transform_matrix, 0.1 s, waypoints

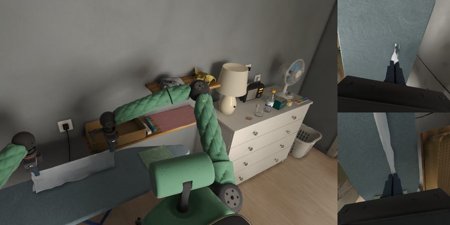R 650 88 126, 5 1 -100, 100 0 5, 2. L 649 464 127, 5 0 -100, 100 -4 5, 2. Base. Camera -310 310 975, 72 -45 -53, -50 -86 4
right matrix: -0.002 0.999 0.049 0.650 1.000 0.002 0.006 0.088 0.006 0.049 -0.999 0.126; gripper: 0.002
left matrix: 0.041 0.998 0.048 0.649 0.999 -0.040 -0.002 0.464 0.000 0.048 -0.999 0.127; gripper: 0.002
base: 0.000 0.000 0.000

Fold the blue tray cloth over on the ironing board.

right matrix: -0.003 0.997 0.081 0.641 1.000 0.003 0.004 0.088 0.004 0.081 -0.997 0.120; gripper: 0.000
left matrix: 0.044 0.996 0.080 0.642 0.999 -0.044 0.001 0.464 0.005 0.080 -0.997 0.121; gripper: 0.000
